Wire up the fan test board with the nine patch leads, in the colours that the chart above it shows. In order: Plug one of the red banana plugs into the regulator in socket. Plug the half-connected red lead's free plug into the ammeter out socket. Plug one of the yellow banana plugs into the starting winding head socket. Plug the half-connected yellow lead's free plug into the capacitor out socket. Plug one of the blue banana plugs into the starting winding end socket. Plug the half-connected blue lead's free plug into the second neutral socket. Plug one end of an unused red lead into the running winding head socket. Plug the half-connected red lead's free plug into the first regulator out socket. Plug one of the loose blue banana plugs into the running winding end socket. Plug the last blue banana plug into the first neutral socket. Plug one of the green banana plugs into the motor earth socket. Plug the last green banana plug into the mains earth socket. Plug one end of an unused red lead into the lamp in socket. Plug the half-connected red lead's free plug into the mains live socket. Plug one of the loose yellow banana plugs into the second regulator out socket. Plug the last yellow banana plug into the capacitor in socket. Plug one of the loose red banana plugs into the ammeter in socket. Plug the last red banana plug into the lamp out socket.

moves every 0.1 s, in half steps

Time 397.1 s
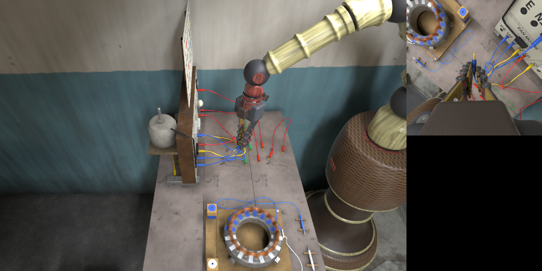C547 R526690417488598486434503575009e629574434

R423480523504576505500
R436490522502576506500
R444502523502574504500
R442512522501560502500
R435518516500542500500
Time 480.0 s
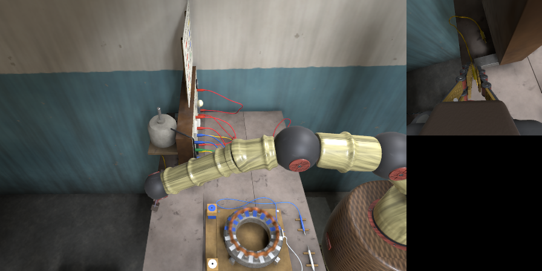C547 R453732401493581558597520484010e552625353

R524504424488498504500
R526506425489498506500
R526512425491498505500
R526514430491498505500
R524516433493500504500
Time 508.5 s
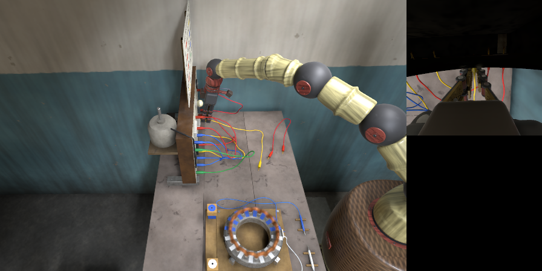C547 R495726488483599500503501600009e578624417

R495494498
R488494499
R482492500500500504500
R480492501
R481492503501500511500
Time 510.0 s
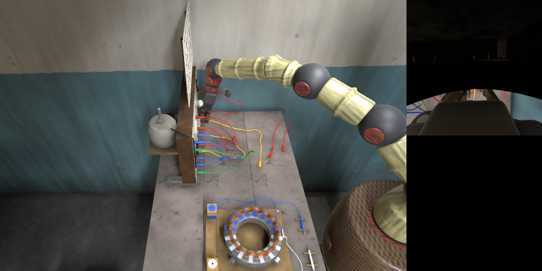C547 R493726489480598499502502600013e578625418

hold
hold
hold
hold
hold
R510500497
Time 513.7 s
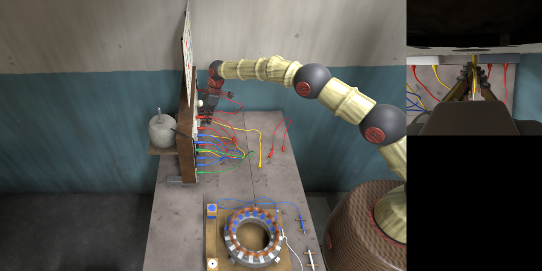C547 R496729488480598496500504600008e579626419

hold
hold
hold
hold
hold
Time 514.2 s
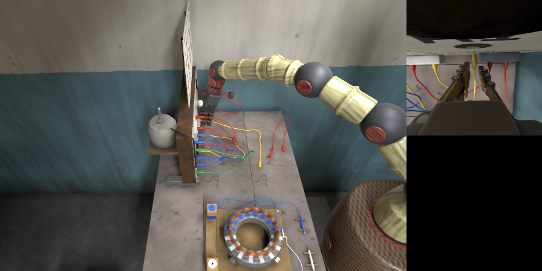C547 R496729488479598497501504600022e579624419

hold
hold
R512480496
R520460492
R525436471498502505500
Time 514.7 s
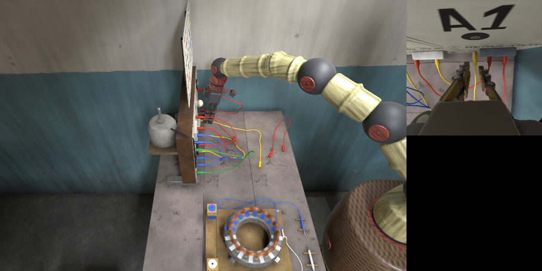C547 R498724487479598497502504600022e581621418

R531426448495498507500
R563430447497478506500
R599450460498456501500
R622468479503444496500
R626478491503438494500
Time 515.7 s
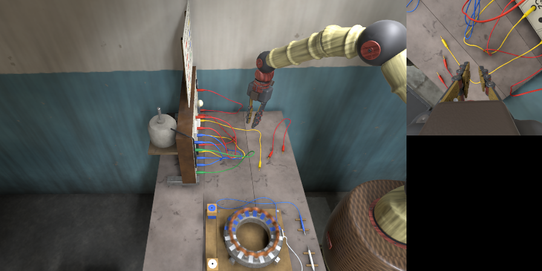C547 R548713464488598485421500561022e608588404

R539538385502448499500
R526542381499452498500
R520546388499458498500
R514560411497468499500
R512572437497478499500
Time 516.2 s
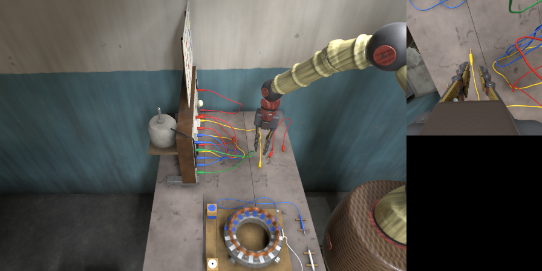C547 R554728436495598482404500528022e608584393

R507566467497488499500
R503546489
R502520499
hold
hold
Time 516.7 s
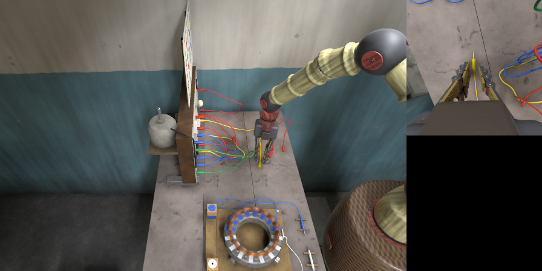C547 R554736434496598481403500525022e604589395

hold
R501502497
R500508496
R500516496
R500518496
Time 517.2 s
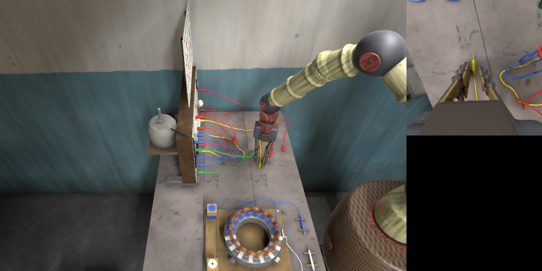C547 R554739433496598481403501525022e604590396

R503516496
R503508496
R502502499
Re488494511
hold
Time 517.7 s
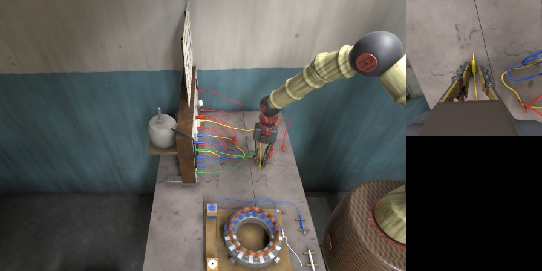C547 R554741433496598481403501525022e602592397

hold
R502500499501498502478
hold
R502498499
hold
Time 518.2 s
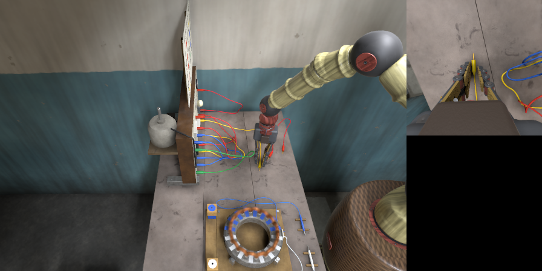C547 R554741433495598481403500524015e602591397

R501498497
hold
hold
hold
hold
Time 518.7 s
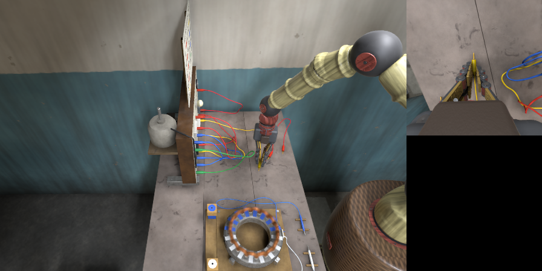C547 R554741433495598481403500524009e602591397

hold
R502478499
R502456504500502500500
R500434530501510497500
R498424557498518496500
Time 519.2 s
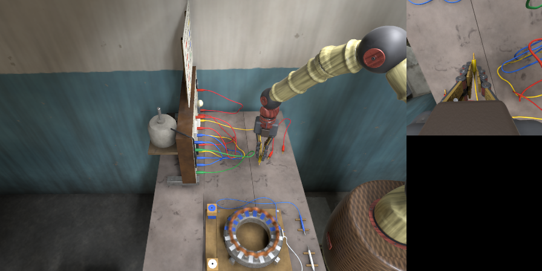C547 R554732437495598482404501529009e605588396

R493424590498528496500
R495434607497532495500
R505436613497532495500
R522434606499528494500
R560434575500512491500
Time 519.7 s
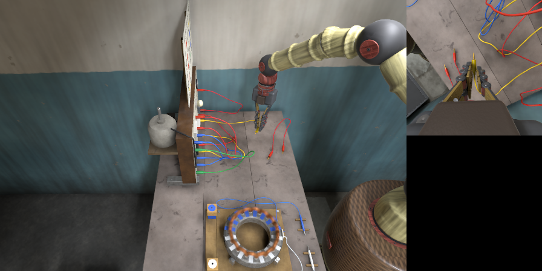C547 R556714465495598480415507553009e608588405

R585438541500500491500
R554434517496510488500
R500430509493528486500
R435442514494542488500
R392458518492552493500
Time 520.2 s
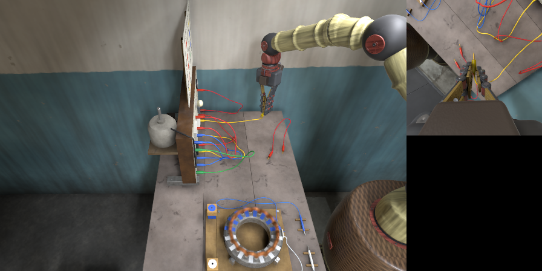C547 R557698471500597476430517569009e611586407

R375468520491558496500
R374476518493560499500
R374492514494560501500
R379514509495560503500
R395554503497554504500
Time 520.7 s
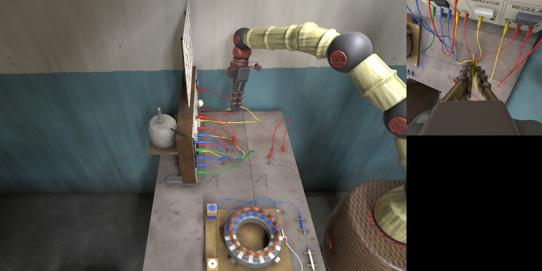C547 R524698477488596473476524594009e596600415

R419588495500546504500
R443608489505536504500
R455608487506526503500
R451588487504516503500
R441560490504510503500
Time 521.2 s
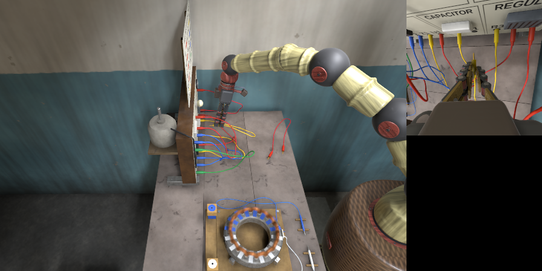C547 R509723476481596479500522598009e587613417

R443534494
R454514495
R471500497
R485496497
R494496497
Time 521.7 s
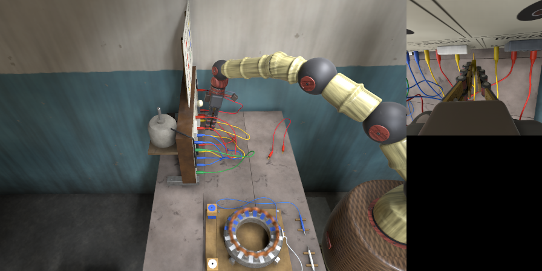C547 R499727476480596480501521598009e581621418

hold
hold
hold
R497498495499502498500
R492496493
R488496495499500498500
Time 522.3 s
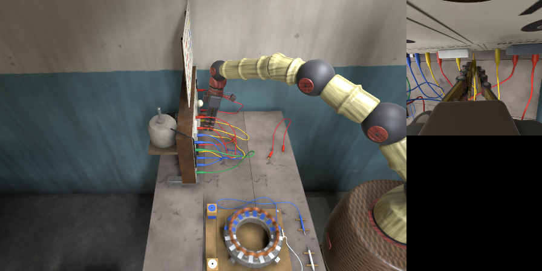C547 R498727475481596479502521598009e580622418

R490494498
R490496498
R490496498
R494496497
hold
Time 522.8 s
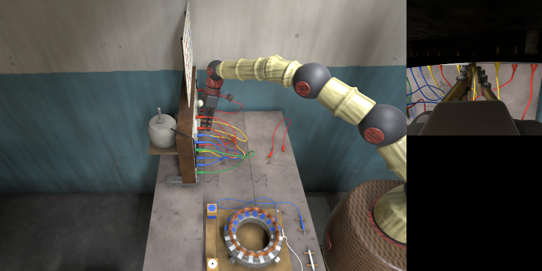C547 R495727475482596479502522598009e578625418

hold
R495496498
R487496498
R482494500501500502500
R479492502501500506500
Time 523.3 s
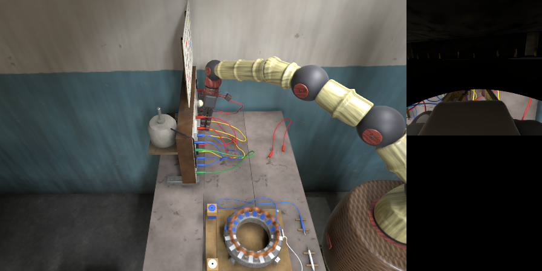C547 R493727475482596479502522598009e577627418

R479494504500504518500
R481494503501506529500
R482492505503506523500
hold
hold
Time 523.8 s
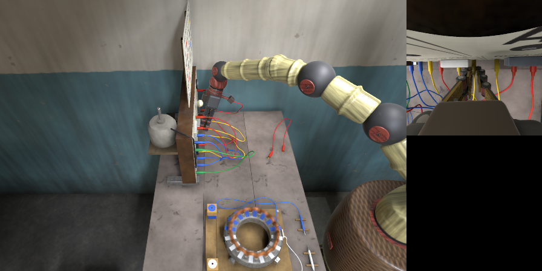C547 R493727475471593479501523597009e580624419

R494494501502502504514
R502496499501500502500
R504496498
R503496496501502502500
R503496496
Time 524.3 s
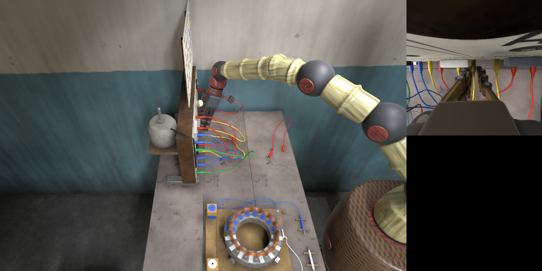C547 R493727476471593479501523597015e580623419

hold
hold
hold
hold
hold
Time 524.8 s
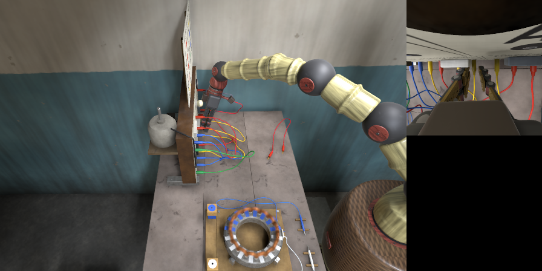C547 R493727475470593479501522597023e581622418

hold
R513482500
R529468503
R560456507500498500500
R591456506500494500500
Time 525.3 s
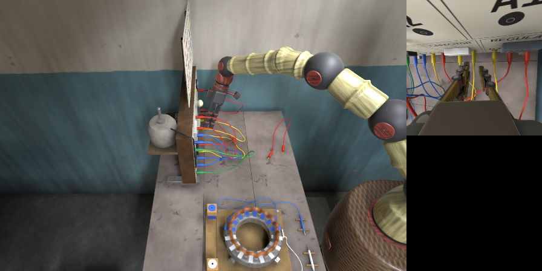C547 R501721477470593479500522597023e585616418

R615464505502492499500
R627474501503490496500
R630484493503484496500
R629492484504478495500
R626504468506464495500
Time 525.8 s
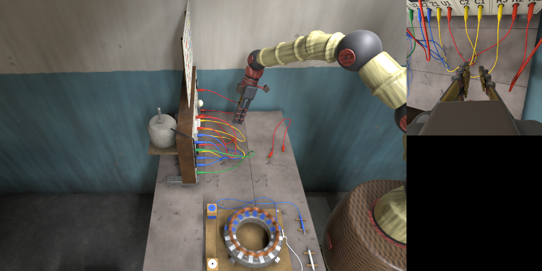C547 R531716476474594478489519597023e602599415

R619512451511452494500
R608526435513440495500
R596532420516430496500
R588534413518426500500
R582532414517426502500
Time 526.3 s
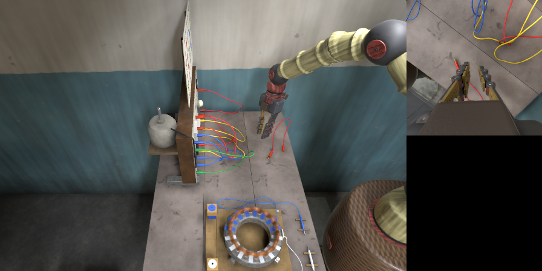C547 R561724457487597481434506575023e612588404

R570540427513438502500
R550550445509452504500
R527550470505472502500
R509540491
R501522497
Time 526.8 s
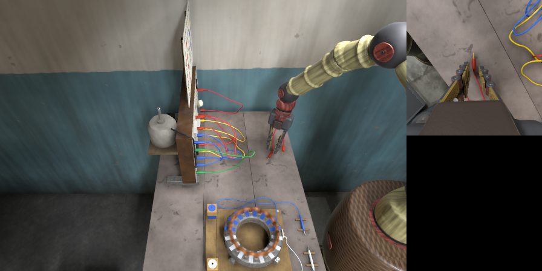C547 R570736447490598484415500552023e614588400

hold
hold
hold
R503500496500502500500
R501508497500504500500
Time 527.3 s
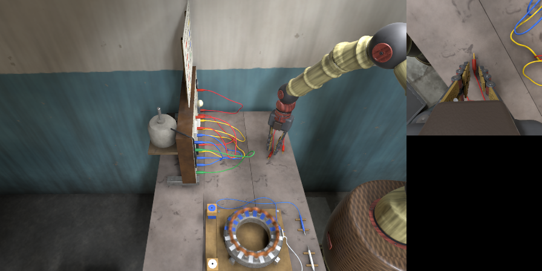C547 R570737447490598484415500553023e614589401

R501516497
R503518496500502500500
R503516496
R501508497
R501502497
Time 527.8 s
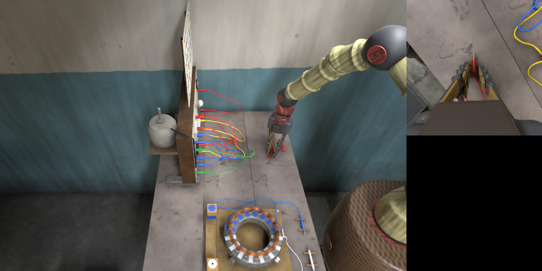C547 R570741447490598484416501554023e613591403

hold
hold
R501500497501500502477
hold
hold
hold
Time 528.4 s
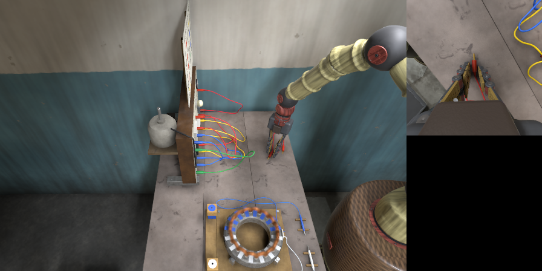C547 R570741446490598484416500554018e613591402

hold
hold
hold
hold
hold
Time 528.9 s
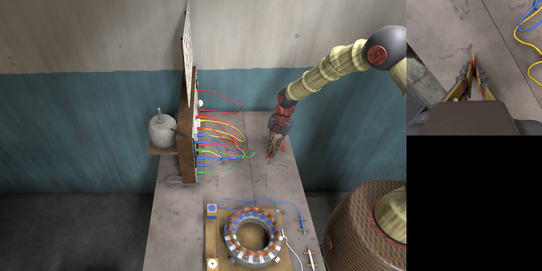C547 R570741447490598484416500554010e613591402

hold
R502478499
R501456502500502500500
R492426515500506500500
R483410532500510500500
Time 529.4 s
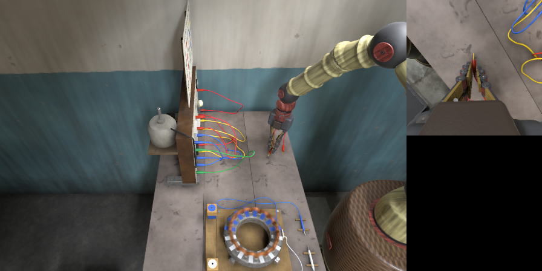C547 R569734448489598485417500556009e615587400

R472398558500514500500
R466400572497520499500
R460400579498522501500
R459400580500522500500
R459400578502522499500
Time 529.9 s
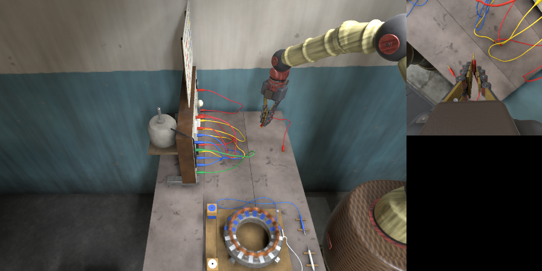C547 R559708467487598486428501569009e615583401

R456404575501526502500
R431428563501538502500
R403456548501550502500
R383476534500560500500
R374482530501564502500
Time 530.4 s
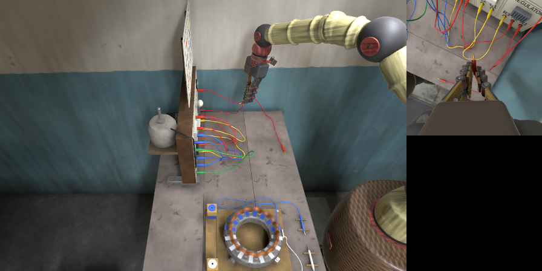C547 R538692483484598491459501591009e607588407

R373484528504564503500
R378486525502562504500
R391496516502544504500
R409510507501522502500
R430512500501508502500
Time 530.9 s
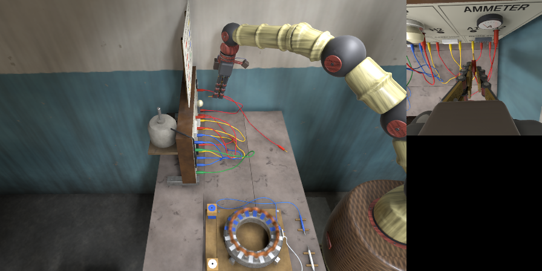C547 R508691489482598500502501600009e590603412

R450508499
R472500499
R487496496
hold
hold
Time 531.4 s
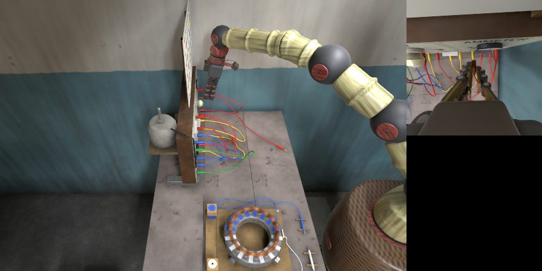C547 R500692490482598500503500600009e585608413

R501498497
hold
hold
hold
R498496496
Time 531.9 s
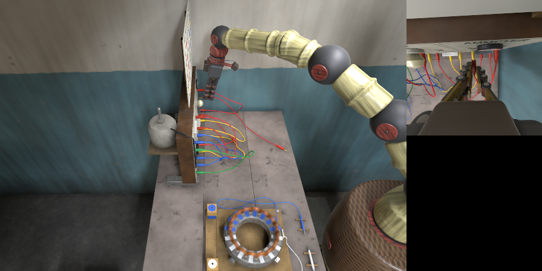C547 R499692490481598500503500600009e585608413

R492496497
R490496498
R491496500
R490494498
R491494496
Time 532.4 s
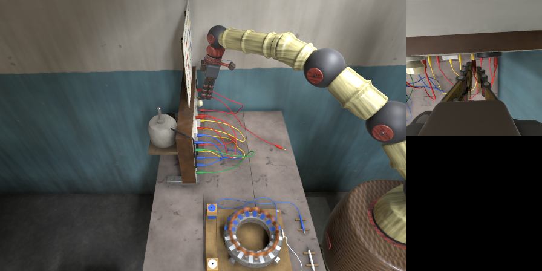C547 R496692490482598500503500600009e583611414

R494496497
hold
R501496497
hold
hold
R495496498
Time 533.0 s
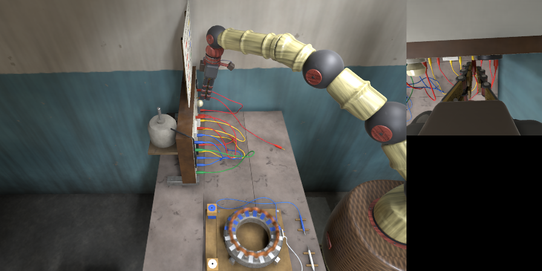C547 R495692490482598500503500600009e582612414

R487496498
R482494500501502502500
R480492501500502504500
R481492503503500510500
R479490504503500514500
